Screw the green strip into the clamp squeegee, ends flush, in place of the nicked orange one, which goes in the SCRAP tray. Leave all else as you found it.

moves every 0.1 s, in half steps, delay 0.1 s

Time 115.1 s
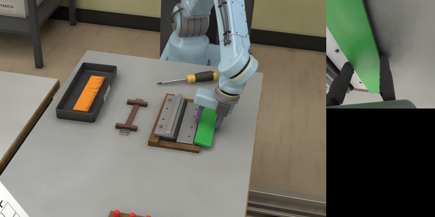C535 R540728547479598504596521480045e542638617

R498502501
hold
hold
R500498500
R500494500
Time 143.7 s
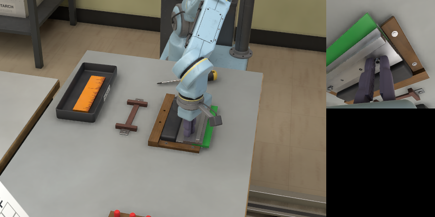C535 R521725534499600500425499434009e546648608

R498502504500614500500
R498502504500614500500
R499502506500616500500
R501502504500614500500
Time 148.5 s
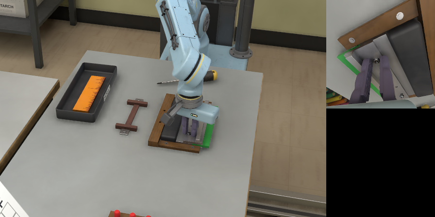C535 R521725536500600500410500545011e504647612

R500500500500500500500
R500500500500512500500
R501500502500552500500
R504500502500588500500
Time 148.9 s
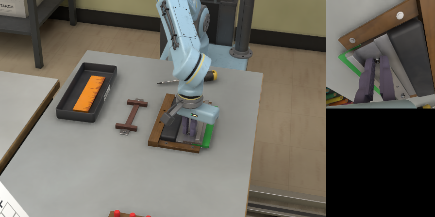C535 R521725536500600500415500553009e506646612

R504500502500602500500
R504500502500606500500
R504500502500608500500
R504500499500606500500
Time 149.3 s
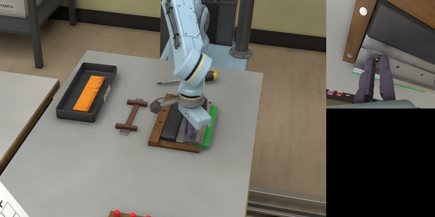C535 R522725536500600500466500594009e510645612

R504500499500608500500
R504500499500608500500
R504500499500608500500
R503500498501610502500
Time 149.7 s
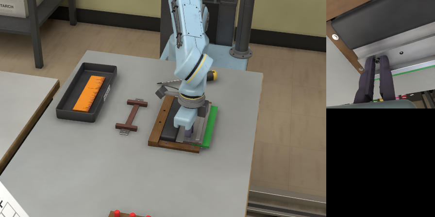C535 R522725536501600500545500589009e516643612

R502500496501608502500
R502500496500610500500
R500500497500612500500
R499500496500612500500
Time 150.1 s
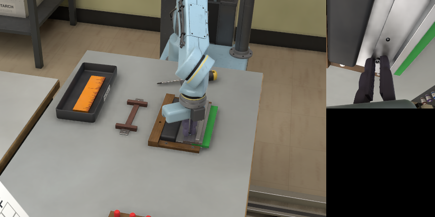C535 R523725535501600500596499527009e522643611

R499500496500612500500
R499500496500616500500
R498500497500616500500
R496500498500612500500
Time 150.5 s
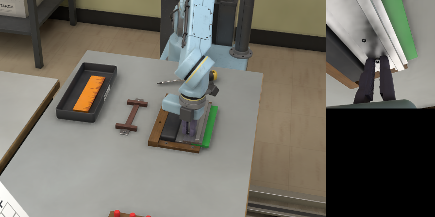C535 R523725534500600499583499445009e529643611

R496500498502614499500
R496500498502616499500
R494500499500616500500
R496500501500614500500
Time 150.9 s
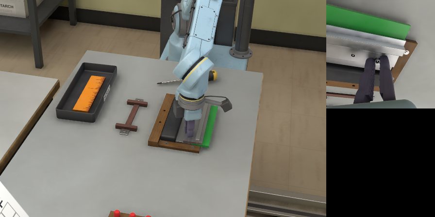C535 R522725534500600500512500401009e536645609

R497500502500614500500
R497500502500612500500
R497500502500614500500
R498500504500614500500
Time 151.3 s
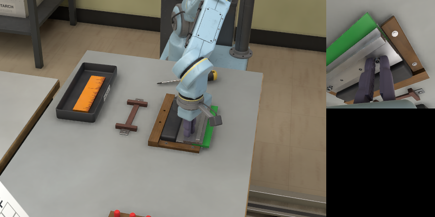C535 R521725534500600500432499426009e544647608

R498500504500614500500
R499500506500616500500
R499500506500612500500
R501500504500614500500
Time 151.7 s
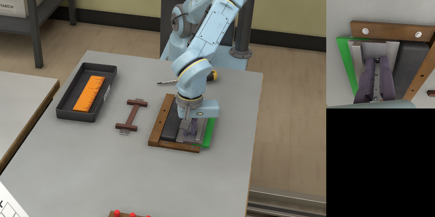C535 R520724535499600500401499516009e554653607

R501500502500592500505
R501500502498546501500
hold
hold
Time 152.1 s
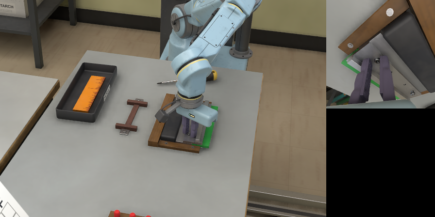C535 R520724536499600500423500563014e558656606

hold
R497500502
R495500504
hold
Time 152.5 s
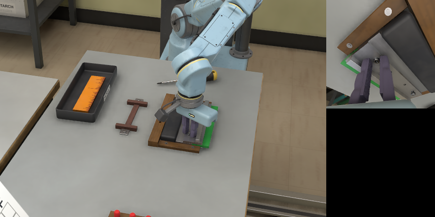C535 R520724536499600499423500563014e558655606

hold
hold
R500500497502456499500
R498500494502410499500
R497500492500394500500
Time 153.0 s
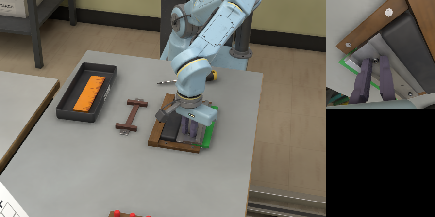C535 R520725536499600500415499553014e557655606

R500500493500394500500
R502500493500396500500
R501500494500394500500
R504500495500394500500
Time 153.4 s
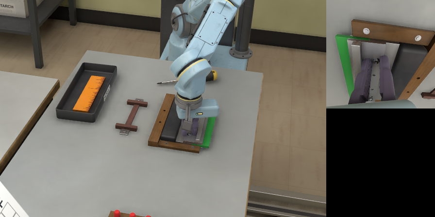C535 R520725534499600500406499466014e547649608

R504500495500396500500
R505500496500396500500
R505500496500394500500
R506500498500396500500
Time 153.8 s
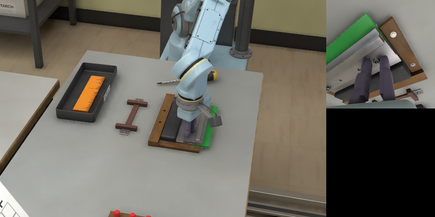C535 R521725533499600500450499413014e541647608

R506500498500396500500
R506500501500394500500
R507500502500394500500
R505500504500396500500
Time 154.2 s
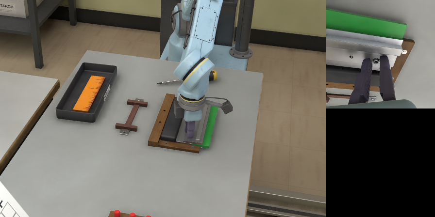C535 R522725533500600499537499407014e533645610

R505500504500394500500
R504500505500394500500
R504500505500396500500
R502500506500394500500
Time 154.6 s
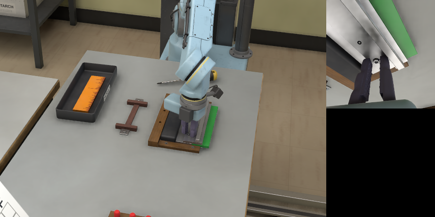C535 R523725534501600500588499452014e528644610

R500500507500394500500
R499500508498394501500
R499500506498400501500
R498500501500440500500
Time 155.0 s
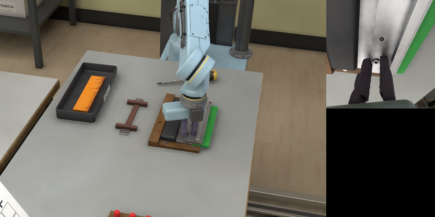C535 R523725536501600500595499530014e522643612

R496500498500480500494
R497500500500496500500
hold
hold
